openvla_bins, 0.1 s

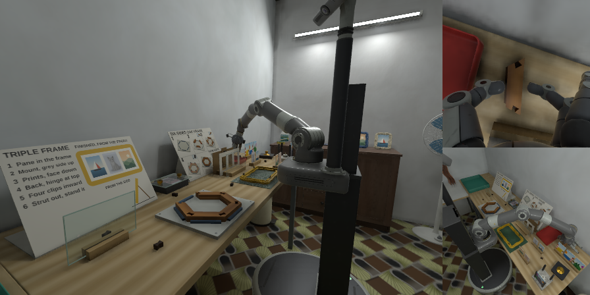R 96 56 1752, -29 91 30, 28 -22 93, 41, tips 0 -33 158, 30 125 157, 0 31 160, -30 122 159. Base. Camera 361, 0 -99 -16

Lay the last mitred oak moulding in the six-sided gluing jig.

128 130 129 128 128 128 59 128 128 128 128 128 127 128 128 128 128 128 128 128 128 128
